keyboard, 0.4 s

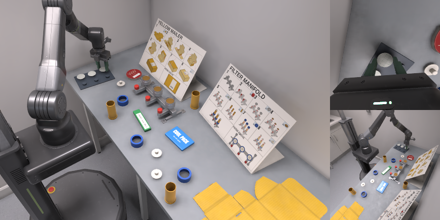R -367 1055 1393, 0 100 0, 91 0 -42, 46. Base. Camera 1087, 0 71 70, 100 0 0

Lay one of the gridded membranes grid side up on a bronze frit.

> d56 r38 s35 x1
